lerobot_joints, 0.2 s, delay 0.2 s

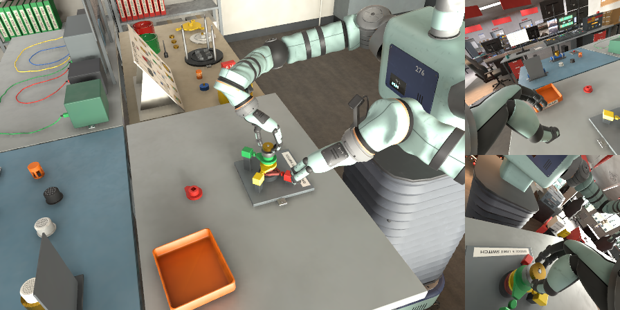R joints 77 35 -53 76 147 -111 -38, 476 -42 125, -1 1 -100, -65 76 2, 26, tips 8 21 104, 22 58 105, 4 60 105. L joints 62 84 -37 128 94 -76 105, 478 205 241, 8 -46 -88, -98 -18 0, 42, tips 13 -12 104, 20 -66 105, 5 -66 105. Torso joints 252. Base. Camera 736 682 754, -16 -74 -65, -96 27 -7
{"right_j1.pos": 76.6, "right_j2.pos": 34.6, "right_j3.pos": -52.6, "right_j4.pos": 76.4, "right_j5.pos": 146.6, "right_j6.pos": -111.2, "right_j7.pos": -38.2, "right_grip.pos": 32, "right_thumb_x.pos": 7.6, "right_thumb_y.pos": 20.6, "right_thumb_z.pos": 103.7, "right_index_x.pos": 22.2, "right_index_y.pos": 57.8, "right_index_z.pos": 105.3, "right_middle_x.pos": 4.2, "right_middle_y.pos": 59.9, "right_middle_z.pos": 105.0, "left_j1.pos": 62.1, "left_j2.pos": 83.9, "left_j3.pos": -37.0, "left_j4.pos": 127.5, "left_j5.pos": 94.0, "left_j6.pos": -76.3, "left_j7.pos": 105.3, "left_grip.pos": 52, "left_thumb_x.pos": 12.9, "left_thumb_y.pos": -12.0, "left_thumb_z.pos": 104.4, "left_index_x.pos": 19.8, "left_index_y.pos": -66.2, "left_index_z.pos": 105.2, "left_middle_x.pos": 5.3, "left_middle_y.pos": -66.3, "left_middle_z.pos": 104.9, "t1.pos": 252.1, "forward.pos": 0.0, "left.pos": 0.0, "turn_left.pos": 0.0}

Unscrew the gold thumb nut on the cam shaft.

{"right_j1.pos": 79.3, "right_j2.pos": 32.0, "right_j3.pos": -54.6, "right_j4.pos": 71.7, "right_j5.pos": 152.8, "right_j6.pos": -119.9, "right_j7.pos": -43.5, "right_grip.pos": 36, "right_thumb_x.pos": 8.0, "right_thumb_y.pos": 19.0, "right_thumb_z.pos": 104.0, "right_index_x.pos": 22.3, "right_index_y.pos": 60.4, "right_index_z.pos": 105.3, "right_middle_x.pos": 3.9, "right_middle_y.pos": 62.5, "right_middle_z.pos": 105.0, "left_j1.pos": 62.2, "left_j2.pos": 83.9, "left_j3.pos": -37.0, "left_j4.pos": 127.7, "left_j5.pos": 94.0, "left_j6.pos": -76.4, "left_j7.pos": 105.5, "left_grip.pos": 52, "left_thumb_x.pos": 13.1, "left_thumb_y.pos": -11.7, "left_thumb_z.pos": 104.4, "left_index_x.pos": 19.8, "left_index_y.pos": -67.0, "left_index_z.pos": 105.1, "left_middle_x.pos": 5.2, "left_middle_y.pos": -66.5, "left_middle_z.pos": 104.9, "t1.pos": 252.1, "forward.pos": -0.1, "left.pos": -0.1, "turn_left.pos": 0.0}
